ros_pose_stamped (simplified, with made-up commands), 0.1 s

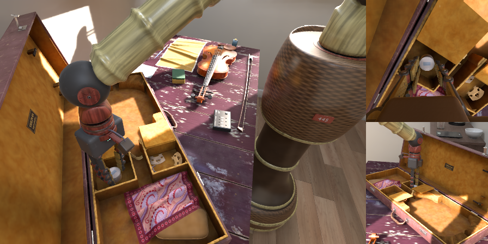R 600 -586 51, 0 0 -100, -97 24 0, 37. Camera 836 -340 525, -71 -18 -68, -30 95 6
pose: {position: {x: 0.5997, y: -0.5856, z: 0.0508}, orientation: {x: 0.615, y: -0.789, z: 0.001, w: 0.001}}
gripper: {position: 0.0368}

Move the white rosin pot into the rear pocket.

pose: {position: {x: 0.5986, y: -0.5849, z: 0.0481}, orientation: {x: 0.614, y: -0.789, z: 0.002, w: 0.000}}
gripper: {position: 0.0520}
